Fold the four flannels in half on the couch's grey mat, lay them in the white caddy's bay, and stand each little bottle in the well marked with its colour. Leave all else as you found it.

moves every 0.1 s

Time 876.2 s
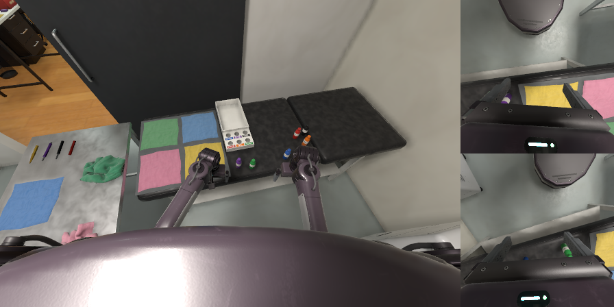C558 R567679323500600500400500501110e557623233 L481690327500600500400500501110e447623244

R500499499 L500499499
B503502501
B509508505
B518515510
B526522514
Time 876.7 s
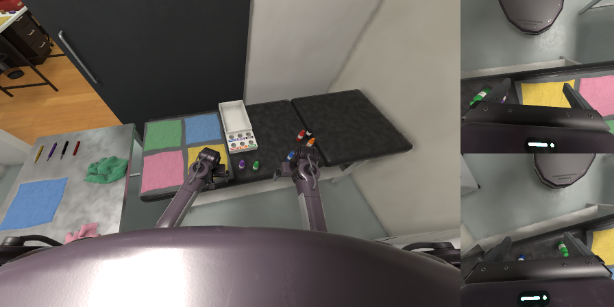C558 R566679325499600500400499501110e557623234 L480689329500600500400500501110e447623245

B534529518
B540535522
B544538524
B546540526
B547542526
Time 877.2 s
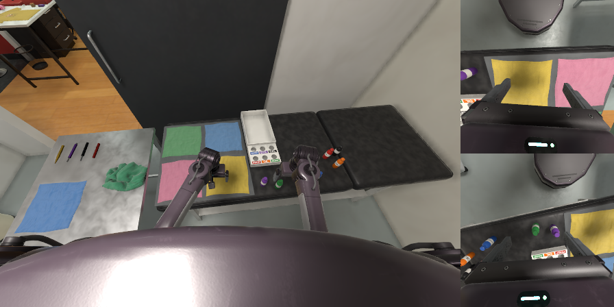C558 R567679323500600500400500501110e557623233 L481690327500600500400500501110e447623244

B547542526
B545539525
B541536523
L500499498 B537532520
B531526517
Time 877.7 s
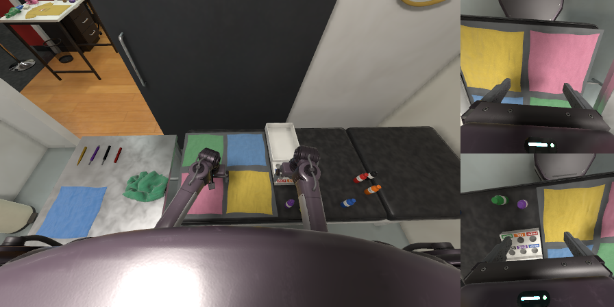C558 R568679323500600500400500501110e560623230 L482690326500600500400500501110e450622241

B523519513
B514512508
B506505503
hold
hold
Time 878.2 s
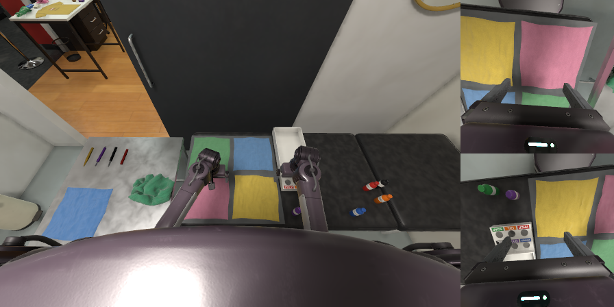C558 R568679323500600500400500502110e557623233 L481689327500600500400500501110e447623243

hold
hold
hold
hold
hold
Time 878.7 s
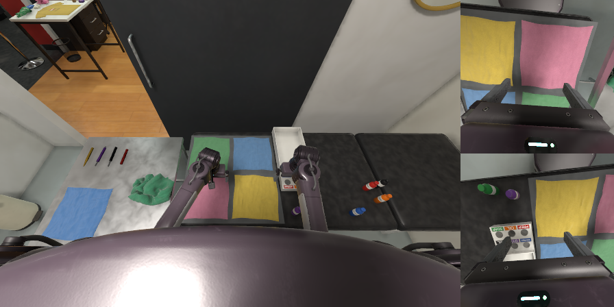C558 R568679323500600500400500501110e557623233 L481690327500600500400500501110e447622244

hold
hold
R500499500500499500500 L501499500500502500500
R499499501500497500495 L502498501500504500495
R499499502500494500500 L503497502500506500500
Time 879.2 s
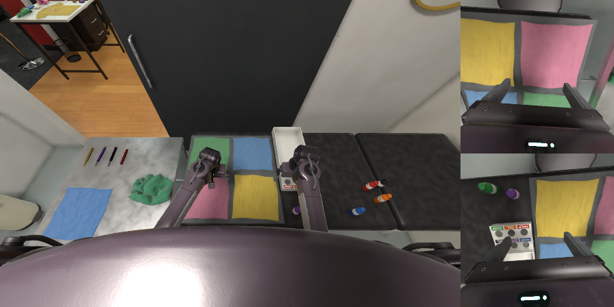C558 R567679324500600500400500499110e557623234 L482689328500600500400500504110e447622244

R498498503500491500490 L505496503500508500490
R498497504500489500500 L508495504500511500500
R499497505500487500494 L509494505500514500484
R499497506500485500500 L510494505500516500500
R498497506500485500494 L510493506500517499494
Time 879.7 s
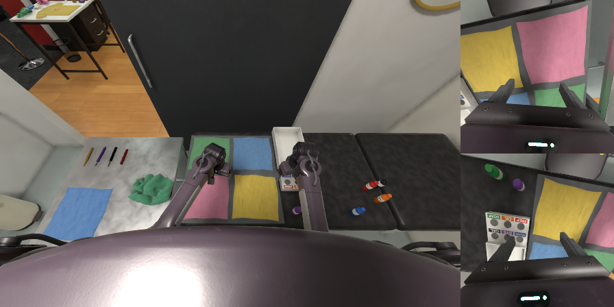C558 R567678327500600500403500474088e557623236 L487686331500600500405500531088e449622248

R497497506501484500500 L510493506500517499500
R497497506501484500494 L510494506500516500494
R498497506500485500500 L510493506501516500500
R498497506500485500494 L510493506501517500494
R498497507500484500500 L511493506500517500500
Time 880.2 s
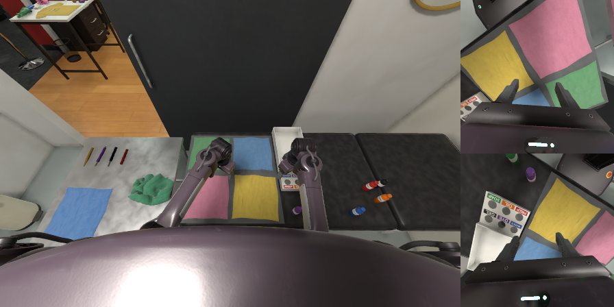C558 R566677331500600500416500446076e557623240 L493683334500600500420500560076e451621254

R498497506500484500494 L511493506500517500494
R498496506500484500500 L510493506500517500500
R498496506500484500494 L510493506500517500494
R498497506500484500500 L510494506500516499500
R498497506500486500500 L509494506500515499500
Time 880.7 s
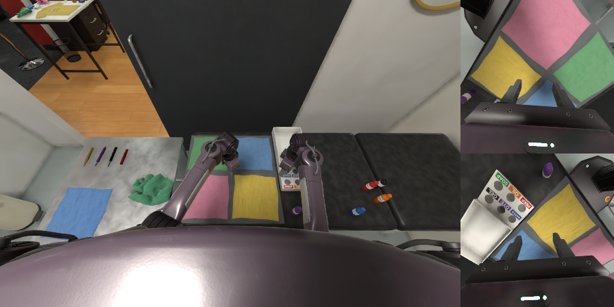C558 R565675335500600500437500423064e557622245 L499680338500600500443500582064e455618260

R499498503500492500500 L505496503500509500500
L501497500500503500500
R499499498501499500494 L500499498500501500494e500497508
R498498501501494500500 L503497501500506500500
R498497504500489500500 L506495504500512500500
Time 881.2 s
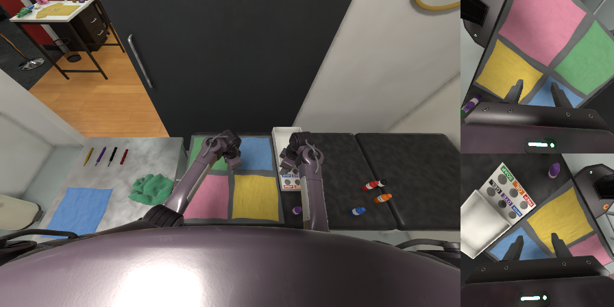C558 R565675336500600500446500416058e557622246 L501678340500600500454500589058e456617264

R499498504500491500500 L506496504500510500500
R499499501500496500500 Le501496509
R499499499500499500494 L500499499500501500494
R498498501500495500500 L502497500500505499500e501495511
R498497504500489500494 L507494503500512499494
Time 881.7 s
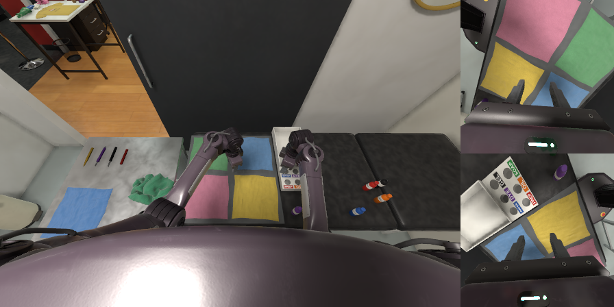C558 R564675338500600500454500411052e556622248 L503677341500600500463500593052e457615268

R498497506500485500500 L509493506500516500500
R498497507500484500495 L510494507500517500495
R498497506500485500500 L510493506500516500500
R498496505501486500496 L510493504500515500496
R498497504501488500500 L508494503500513500500
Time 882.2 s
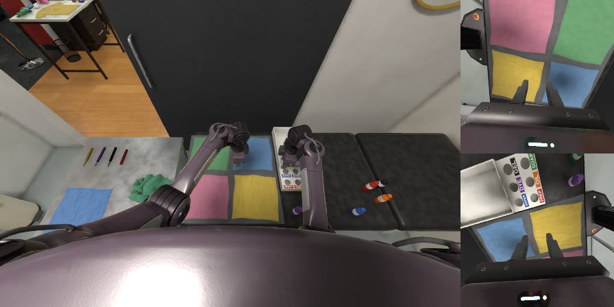C558 R564673341500600500481500402037e556621252 L509674344500600500493500600037e460610275

R498498503500490500500 L506495503500511500500
R499498502500492500500 L504496502500508499500
R499498501500495500500 L502497501500505499500
L500498500
hold
R499499499
hold
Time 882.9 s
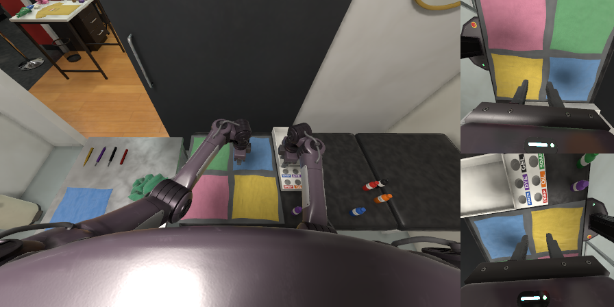C558 R563673343499600500493500400037e556620254 L511673346500600500506500600037e461607278

hold
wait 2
R498498498 L498499498
hold
L498498498
hold
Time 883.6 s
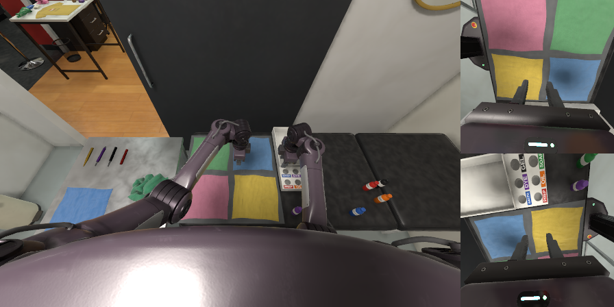C558 R563672343499600500493500400037e556620254 L511673346500600500506500600037e461608278

hold
L499500499
R499503499e502502502 L499503499e500502502
R499508499e502508502 L499508498e500507502
R499513499e501514503 L499513498e500513503
R499518499e502518503 L499518499e500517503
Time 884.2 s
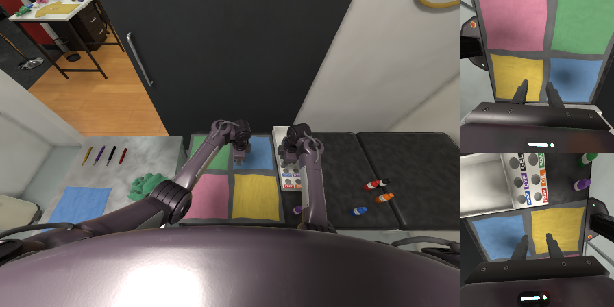C558 R563673343499600500493500400037e556620254 L511673346500600500506500600037e461608278

R500522499e503519503 L499522499e499518503
R500523499e503519503 L499523499e498517504
R499522499e503519503 L499522499e499517504
R499519499e502519503 L499520499e500518503
R499517499e501519503 L499517499e500518502
